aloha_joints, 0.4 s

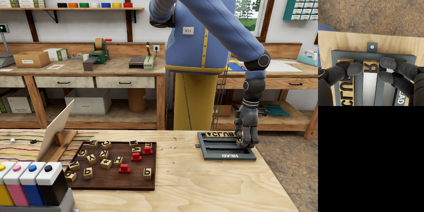R joints 108 -15 -127 98 -46 11 -172, 583 268 31, 0 0 -100, 97 24 0, 31, tips 0 -27 159, 15 26 160, -15 26 160. Torso joints 722. Base. Camera 1360 92 554, -87 -23 -44, -25 97 0
[1.881, -0.260, -2.223, 1.715, -0.808, 0.199, -3.006, 0.21, 0.000, -0.027, 0.159, 0.015, 0.026, 0.160, -0.015, 0.026, 0.160, 0.722, 0.000, 0.000, 0.000]

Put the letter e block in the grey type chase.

[1.892, -0.248, -2.211, 1.725, -0.816, 0.205, -2.981, 0.21, 0.000, -0.028, 0.159, 0.015, 0.027, 0.160, -0.015, 0.027, 0.160, 0.722, 0.000, 0.000, 0.000]
